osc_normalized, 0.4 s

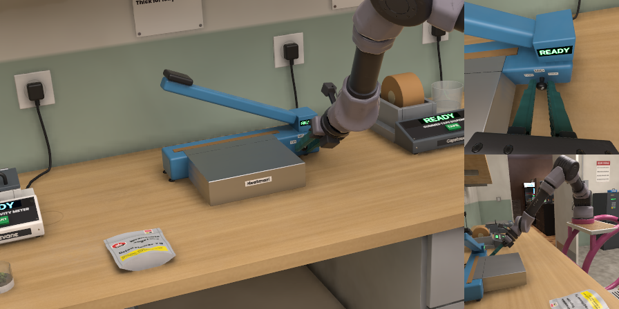R 938 200 935, 78 16 -61, 0 -97 -26, 18. Camera -620 880 1591, 89 -28 -36, -33 -94 -7

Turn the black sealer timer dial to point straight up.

[0.004, 0.009, 0.000, -0.414, 0.003, -0.011, 0.69]
